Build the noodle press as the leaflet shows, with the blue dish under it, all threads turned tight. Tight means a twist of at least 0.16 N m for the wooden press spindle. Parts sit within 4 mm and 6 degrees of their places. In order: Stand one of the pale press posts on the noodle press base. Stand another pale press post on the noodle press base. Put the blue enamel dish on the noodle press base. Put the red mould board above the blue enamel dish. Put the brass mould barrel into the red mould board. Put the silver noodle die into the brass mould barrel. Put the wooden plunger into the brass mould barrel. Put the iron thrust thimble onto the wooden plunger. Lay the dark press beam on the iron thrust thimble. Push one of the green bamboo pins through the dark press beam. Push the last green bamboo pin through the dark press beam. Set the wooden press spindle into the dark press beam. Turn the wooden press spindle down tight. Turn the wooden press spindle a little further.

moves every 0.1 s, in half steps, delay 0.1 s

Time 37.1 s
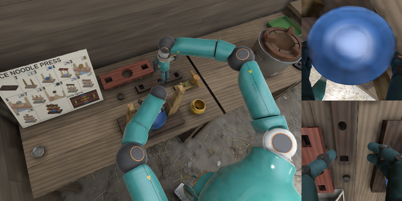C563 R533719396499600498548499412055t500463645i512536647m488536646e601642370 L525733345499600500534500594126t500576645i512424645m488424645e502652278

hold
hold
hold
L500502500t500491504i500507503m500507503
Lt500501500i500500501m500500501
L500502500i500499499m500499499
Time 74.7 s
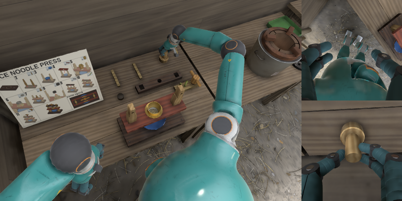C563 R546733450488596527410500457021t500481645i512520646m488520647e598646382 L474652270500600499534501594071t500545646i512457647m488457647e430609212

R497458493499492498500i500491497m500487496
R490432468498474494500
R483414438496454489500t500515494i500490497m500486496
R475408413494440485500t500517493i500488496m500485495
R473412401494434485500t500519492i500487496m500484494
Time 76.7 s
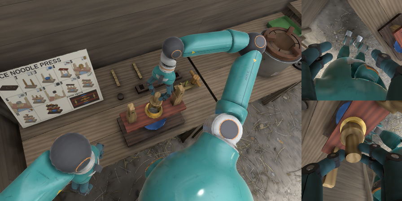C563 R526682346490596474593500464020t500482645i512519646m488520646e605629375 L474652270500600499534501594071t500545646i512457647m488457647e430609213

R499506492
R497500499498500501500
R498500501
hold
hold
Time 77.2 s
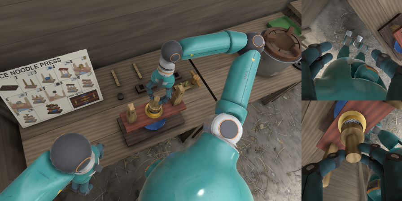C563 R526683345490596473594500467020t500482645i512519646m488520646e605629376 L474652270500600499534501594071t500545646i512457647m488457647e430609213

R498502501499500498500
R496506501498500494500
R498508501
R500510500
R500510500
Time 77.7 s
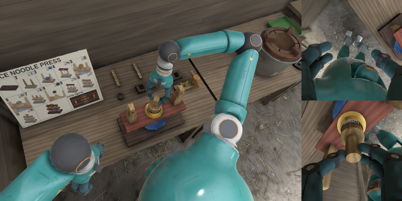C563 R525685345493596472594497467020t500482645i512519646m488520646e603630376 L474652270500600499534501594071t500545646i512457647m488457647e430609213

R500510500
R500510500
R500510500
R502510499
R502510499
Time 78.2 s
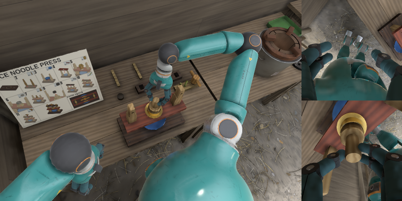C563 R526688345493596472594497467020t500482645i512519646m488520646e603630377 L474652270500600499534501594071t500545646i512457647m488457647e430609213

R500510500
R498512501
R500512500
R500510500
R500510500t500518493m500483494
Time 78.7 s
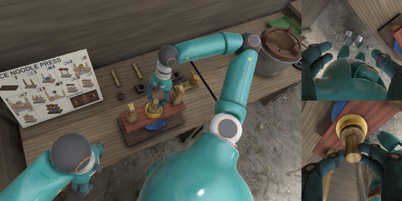C563 R525691345493596472594497467020t500482645i512519646m488520646e603631377 L474652270500600499534501594071t500545646i512457647m488457647e430609213

R500510500
R500510500
R500510500
R500510500
R502510499
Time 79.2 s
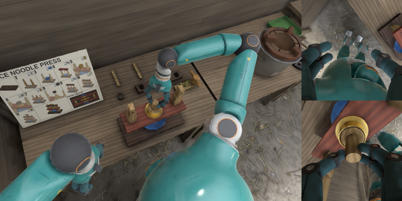C563 R525694345493596472594497467020t500482645i512519646m488520646e603632377 L474652270500600499534501594071t500545646i512457647m488457647e430609213

R502512499
R500512500
R500510500
R500510500
R500510500
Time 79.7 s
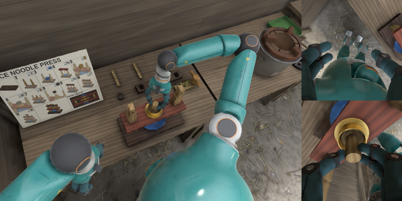C563 R526697345493596472594498467020t500482645i512519646m488520646e603633377 L474652270500600499534501594071t500545646i512457647m488457647e430609213

R500510500
R500510500
R500510500
hold
R500502500
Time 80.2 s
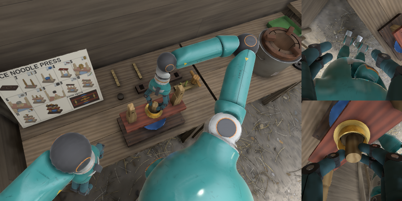C563 R526699345492596472594498467020t500482645i512519646m488520646e603633378 L474652270500600499534501594071t500545646i512457647m488457647e430609213

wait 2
R500504500t500509497i500494498m500491497
Rt500501500i500499500m500499500
Rt500498500i500501500m500501500
R500506500t500497500i500503500m500502500 L500500500
Rt500497500i500504500m500503500
R500498500t500491500i500508500m500508500
R502478506t500484500i500516501m500516500
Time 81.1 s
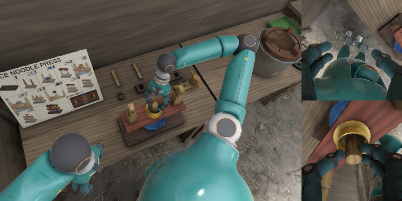C563 R526699345493596472594497467035t500474646i512526646m488526647e602633378 L474652270500600499534501594071t500545646i512457647m488457647e430609212

R501458513t500485500
R493450526501506497500i500509500m500509500
R478454538504514494500e479484502
R448476559509524490500e449488513
R422504575513534489500i500501500e417494519
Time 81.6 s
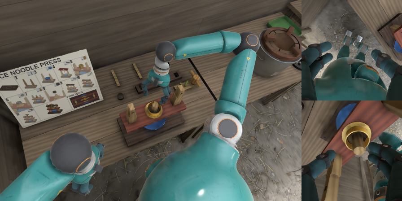C563 R518690356494597477589495455059t500462646i512537647m488538647e598630378 L474652270500600499534501594071t500545646i512457647m488457647e430609212

R411538575514540486500e407504521
R411560569515542488500e401512517
R415580558515542490500e402522512
R419592551514542492500e402532508
R425600544512540493500e407540504
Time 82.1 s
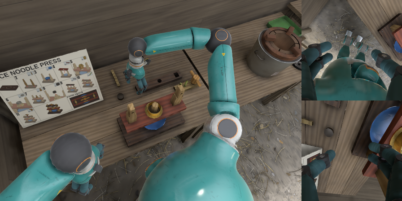C563 R498706371499599489568493427059t500461646i512538647m488538647e572635382 L474652270500600499534501594071t500545646i512457647m488457647e430609213

R430606540511536496500e413542497
R438612534510532498500
R451608529508528499500
R470588518506520500500
R486562508504512500500
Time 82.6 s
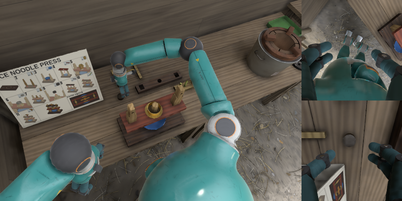C563 R483733380501600497545497411059t500461646i512538647m488538647e553647381 L474652270500600499534501594071t500545646i512457647m488457647e430609213

R494532502
hold
hold
hold
R503512501502500499500t500505500i500495500m500495500
R503526501
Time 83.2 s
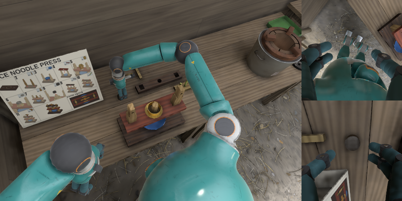C563 R482737380500600498543498410059t500461646i512538647m488538647e552650381 L474652270500600499534501594071t500545646i512457647m488457647e430609212

R502540499501500497500t500505500i500495500m500495500
R499546498t500505500i500495500m500495500
R500542500t500505500i500495500m500494500
R500532500t500505500i500495500m500494500
R500516500t500506500i500495500m500494500
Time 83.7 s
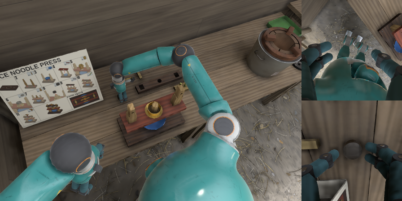C563 R483747380501600499543498410043t500469646i512530647m488530647e549656380 L474652270500600499534501594071t500545646i512457647m488457647e430609212

Rt500506500i500495500m500494500
R500500500t500506500i500495500m500494500
Rt500506500i500495500m500494500
Rt500501500i500495500m500499500
Rt500502499i500499500m500497499
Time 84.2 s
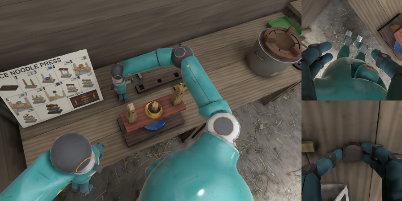C563 R483749380501600499543499410031t500476646i512524647m488524648e549656380 L474652270500600499534501594071t500545646i512457647m488457647e430609212

Rt500509497i500495498m500493497
Rt500515495i500491497m500488496
R500496500t500519493i500488496m500486495
R500478500m500486496
R503454497501498502500t500517494
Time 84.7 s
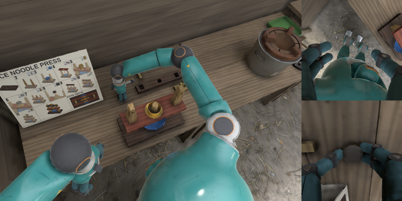C563 R483748380501600499543498410028t500477645i512523646m488523647e550655380 L474652270500600499534501594071t500545646i512457647m488457647e430609212

R515420488501492502500
R527392477502488499500e541432508
R539380468502484499500e549424505
R547382461502480499500e557432504
R552386456499478498500e557438497
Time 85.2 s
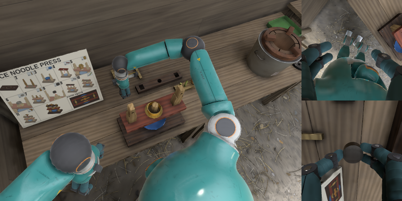C563 R491720374500600501554501416028t500478645i512523646m488523647e562639382 L474652270500600499534501594071t500545646i512457647m488457647e430609212

R555388453499476498500
R563396446499476498500
R568398442499476498500
R576412436499474498500
R582428430499472498500
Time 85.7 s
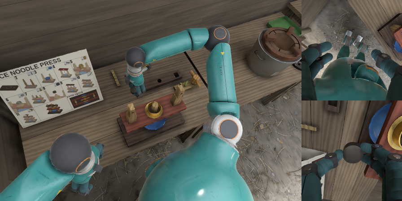C563 R506694361501600502570501428028t500478645i512523646m488523647e579626380 L474652270500600499534501594071t500545646i512457647m488457647e430609212

R586458428497474497500e563478486
R583488432497478497500
R558514450497484499500
R530528473497490499500
R511520489
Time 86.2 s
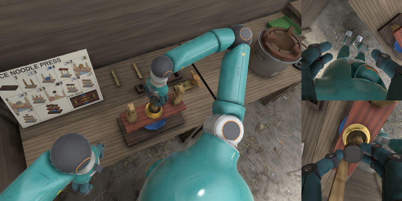C563 R525689345501600501582500443028t500478645i512523646m488523647e592625378 L474652270500600499534501594071t500545646i512457647m488457647e430609212

hold
R500500500
hold
R500500500499500498500
R498502501
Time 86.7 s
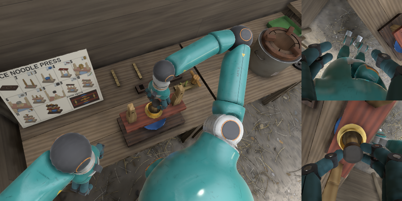C563 R526691344502600500583499444028t500478645i512523646m488523647e592625378 L474652270500600499534501594071t500545646i512457647m488457647e430609212

R497506503497500499500
R499508503
R500510500
R499510498
R500510500
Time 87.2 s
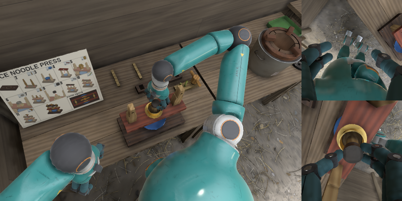C563 R526693344502600499583497444028t500478645i512523646m488523647e591626378 L474652270500600499534501594071t500545646i512457647m488457647e430609212

R500510500
R500510500
R500510500
R500510500
R500510500
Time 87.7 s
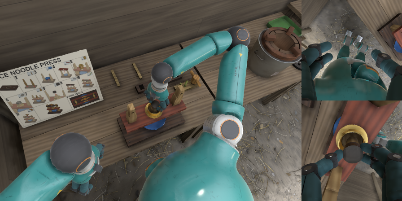C563 R526696345502600499583497444028t500478645i512523646m488523647e591627379 L474652270500600499534501594071t500545646i512457647m488457647e430609212

R500510500
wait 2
R500504500t500512496i500491497m500489497
R500506500t500504499i500497499m500496499
Rt500499500i500501500m500501500
Rt500498500i500502500m500502500
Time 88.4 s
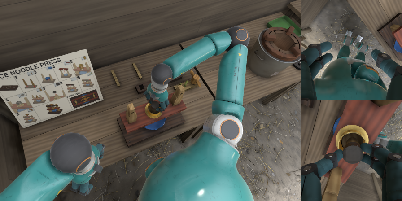C563 R526697345502600499583498444030t500476645i512523646m488524647e591627379 L474652270500600499534501594071t500545646i512457647m488457647e430609212

Rt500497500i500503500m500503500
R500498500t500496500i500504500m500504500
R500478500t500488500i500512500m500511500
R500456504500502500500t500481500i500519500m500518500
R499448526500506500500t500483500m500516500
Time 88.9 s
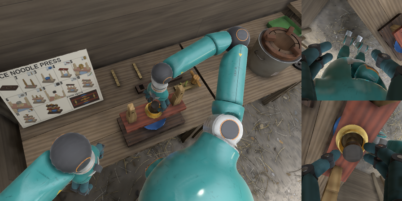C563 R526693345502600499583498444054t500464646i512535646m488535647e591626378 L474652270500600499534501594071t500545646i512457647m488457647e430609212

R500454556500512500500
R504478595501520502500
R506506622501528504500
R512538626501530502500e536516495
R516564620501530502500
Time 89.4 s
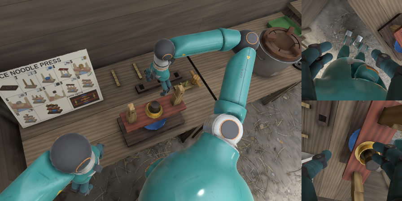C563 R527690370500600498570498429073t500454646i512545646m488545647e601629377 L474652270500600499534501594071t500545646i512457647m488457647e430609212

R520584608501528502500
R527598597502528499500
R529606587502524499500
R531610580500520500500
R529610575500518500500
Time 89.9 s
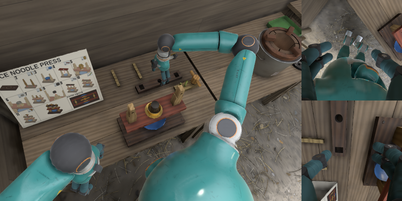C563 R534719397500600497550498413074t500454646i512545646m488545647e603636378 L474652270500600499534501594071t500545646i512457647m488457647e430609212

R527608569502516499500
R519586549502512499500
R512560525e478512509
R504530509502502499500e487506505
Re496502501
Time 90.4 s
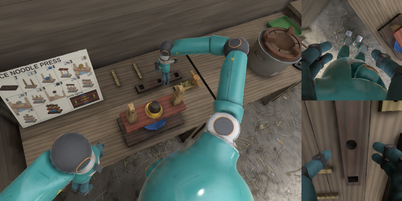C563 R538736406500600498543498410074t500454646i512545646m488545647e598642381 L474652270500600499534501594071t500545646i512457647m488457647e430609212

hold
hold
R499514498t500504500i500495501m500496500
R499526498t500505500
R500540500t500505500i500495500m500496500
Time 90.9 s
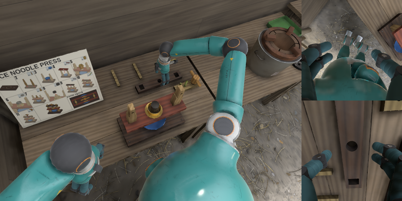C563 R538739406501600498543498410068t500457646i512542647m488543647e597643382 L474652270500600499534501594071t500545646i512457647m488457647e430609212

R500546500t500505500i500495500m500495500
R500544500t500505500i500495500m500495500
R500532500t500505500i500495500m500495500
R500516500t500505500i500495500m500495500
R500506500t500505500i500495500m500495500
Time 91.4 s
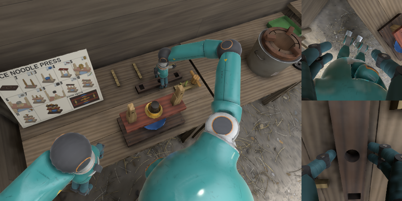C563 R538748406501600498543498410054t500464646i512535647m488536647e594647383 L474652270500600499534501594071t500545646i512457647m488457647e430609212

R500500500t500505500i500495500m500494500
Rt500505500i500495500m500494500
Rt500501500i500499500m500494500
Rt500501499i500499499m500499499
Rt500511497i500492498m500493498
Rt500520494i500485496m500486496
R500496500t500525492i500480495m500481495
R499476498
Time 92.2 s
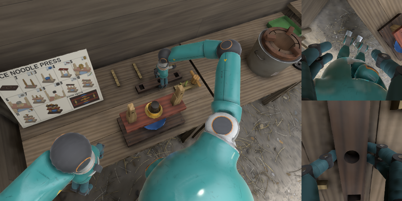C563 R538748406501600498543498410044t500469645i512531646m488531646e594647383 L474652270500600499534501594071t500545646i512457647m488457647e430609212

R498450494m500481495
R491416478
R483388457503500501500
R478376444
R476376438
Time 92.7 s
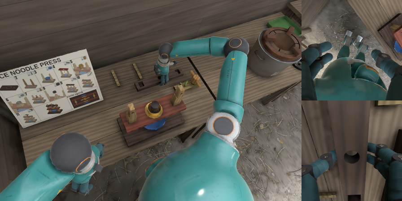C563 R535728400500600500543500410044t500469645i512530646m488530646e602639379 L474652270500600499534501594071t500545646i512457647m488457647e430609212

R476378437e512466487
R475380435e504464488
R477380434500500500500
R480380431
R482382425
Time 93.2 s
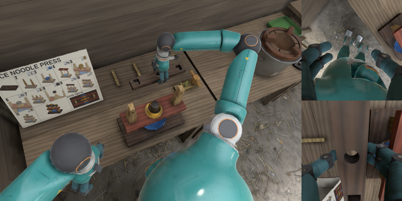C563 R529693381500600501543501410044t500469645i512530646m488530646e604630376 L474652270500600499534501594071t500545646i512457647m488457647e430609213

R484388418
R486398409
R488414397497500499500e470460494
R492444390e467460493
R497474392497500499500e468468495
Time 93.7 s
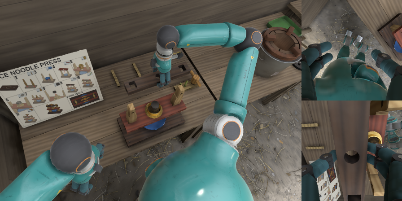C563 R526670359501600501543501410044t500469645i512530646m488530646e597621375 L474652270500600499534501594071t500545646i512457647m488457647e430609212

R500506421e476484499
R501524457
R498522484
hold
R499500498
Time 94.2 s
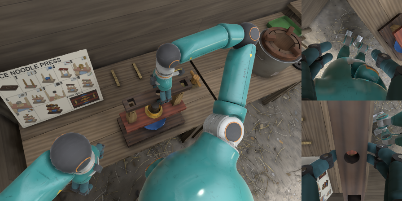C563 R526672344501600500543500410044t500469645i512530646m488530646e594619375 L474652270500600499534501594071t500545646i512457647m488457647e430609212

R499498498498498501500
R500498500
hold
hold
R500500500
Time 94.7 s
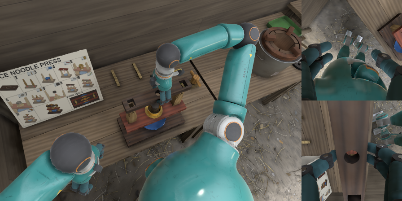C563 R526672344501600499544499410044t500469645i512530646m488530646e594619375 L474652270500600499534501594071t500545646i512457647m488457647e430609212

R498504501499502498500
R498506501
R500508500
R502508499
R500508500
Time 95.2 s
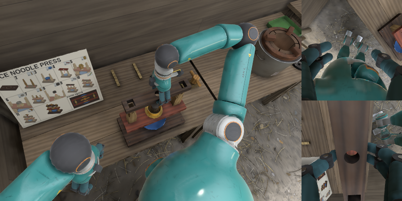C563 R526674344502600499543498410044t500469645i512530646m488530646e593620375 L474652270500600499534501594071t500545646i512457647m488457647e430609212

R500508500
R500508500
R500508500
R500508500
R500508500
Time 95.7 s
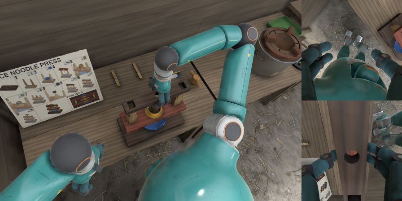C563 R526676344502600499543498410044t500469645i512530646m488530646e593620376 L474652270500600499534501594071t500545646i512457647m488457647e430609212

R500508500
hold
hold
hold
R500508500
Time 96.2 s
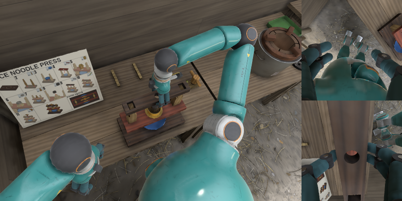C563 R526678344502600499543498410044t500469645i512530646m488530646e593621376 L474652270500600499534501594071t500545646i512457647m488457647e430609212

R500520500500498500500
R500538500
R500550500
R500544500
R502528499
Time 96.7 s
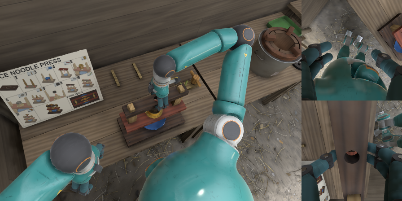C563 R526687344502600499544498410044t500469645i512530646m488530646e592624377 L474652270500600499534501594071t500545646i512457647m488457647e430609212

R500512500
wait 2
R500502500t500518495i500486497m500486497
R500504500t500506499i500495499m500495499
Rt500499500i500501500m500501500
Rt500498500i500502500m500502500
Rt500497500i500503500m500503500
R500498500t500496500i500504500m500504500
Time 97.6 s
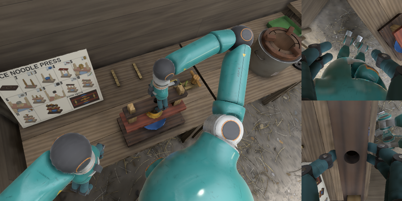C563 R526690344502600499544498410048t500467645i512533646m488532646e592625378 L474652270500600499534501594071t500545646i512457647m488457647e430609212

R500476500t500491500i500509500m500509500
R499454503502500499500e503480490
R499442515504502494500i500505500
R501440536504504488500m500502500
R505462575507508478500
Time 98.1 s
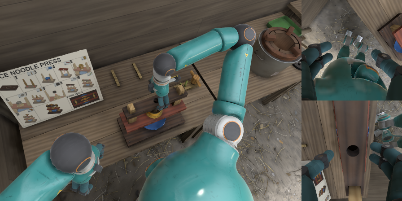C563 R526680347505600501543499410065t500458645i512541646m488541646e592621376 L474652270500600499534501594071t500545646i512457647m488457647e430609213

R511492607510512470500
R519526621512512463500
R525548621512512459500e464514512
R530568613514512454500
R537582602517510449500e443522513
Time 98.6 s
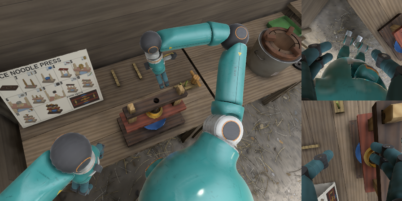C563 R531683375535593507533495406066t500458645i512541646m488541647e584624379 L474652270500600499534501594071t500545646i512457647m488457647e430609212

R549596588518508442500e424516508
R559600576519506437500e410522505
R569602557522504429500
R580606540524500422500
R589604519524496418500
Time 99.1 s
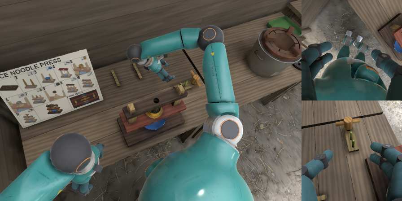C563 R547707395581556516523495403066t500458645i512541646m488541647e561636381 L474652270500600499534501594071t500545646i512457647m488457647e430609212

R591598502522496419500e411618491
R566578494518494440500e425602484
R534554493512494463500e450572483
R513528495505498485500e474536489
hold
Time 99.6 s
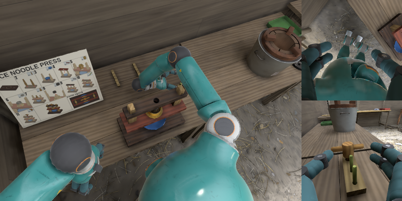C563 R565726396597503524524497403066t500458645i512541646m488541647e544659378 L474652270500600499534501594071t500545646i512457647m488457647e430609213

hold
hold
R503514501t500504500i500496500m500496500
R503530501t500512500i500488500m500488500
R502544499t500512500i500488500m500488500
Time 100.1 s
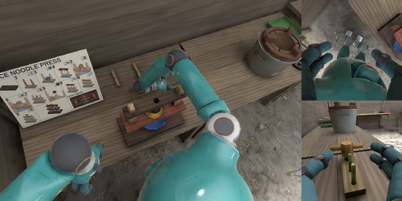C563 R565729396597503524524497403062t500460645i512539646m488539647e544662378 L474652270500600499534501594071t500545646i512457647m488457647e430609212

R500548500t500512500i500488500m500488500
R500542500t500511500i500488500m500488500
R500528500i500493500m500492500
R500514500t500506499i500496499m500495499
Rt500502500i500497500m500497500
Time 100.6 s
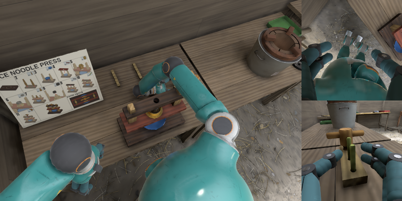C563 R565739396597503524524497403027t500477645i512522646m488522646e542670376 L474652270500600499534501594071t500545646i512457647m488457647e430609212

Rt500504499i500496499m500496499
Rt500512496i500490497m500490497
Rt500501500i500499500m500499500
Rt500502500i500498500m500498500
R499498498t500499503i500499502m500499502
